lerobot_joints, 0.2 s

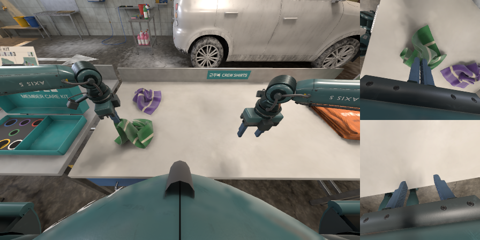R joints 109 61 -122 116 -89 72 -128, 402 -274 985, 1 0 -100, 2 -100 0, 60. L joints 106 55 -116 106 -89 72 -22, 463 267 1004, 9 0 -100, 95 31 8, 4. Torso joints 465. Base. Head 0 48. Camera 108 0 1392, 67 0 -74, 0 -100 0
{"right_j1.pos": 108.8, "right_j2.pos": 60.7, "right_j3.pos": -121.9, "right_j4.pos": 116.3, "right_j5.pos": -88.8, "right_j6.pos": 71.8, "right_j7.pos": -128.0, "right_grip.pos": 55, "left_j1.pos": 106.3, "left_j2.pos": 54.7, "left_j3.pos": -116.3, "left_j4.pos": 106.3, "left_j5.pos": -88.5, "left_j6.pos": 72.0, "left_j7.pos": -22.1, "left_grip.pos": 4, "t1.pos": 465.5, "forward.pos": 0.0, "left.pos": 0.0, "turn_left.pos": 0.0, "pan.pos": 0.0, "tilt.pos": 47.9}

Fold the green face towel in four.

{"right_j1.pos": 108.8, "right_j2.pos": 60.7, "right_j3.pos": -121.9, "right_j4.pos": 116.3, "right_j5.pos": -88.9, "right_j6.pos": 71.8, "right_j7.pos": -128.0, "right_grip.pos": 55, "left_j1.pos": 109.3, "left_j2.pos": 53.4, "left_j3.pos": -114.7, "left_j4.pos": 106.5, "left_j5.pos": -86.6, "left_j6.pos": 74.1, "left_j7.pos": -23.0, "left_grip.pos": 0, "t1.pos": 465.7, "forward.pos": 0.0, "left.pos": 0.0, "turn_left.pos": 0.0, "pan.pos": -0.2, "tilt.pos": 47.9}
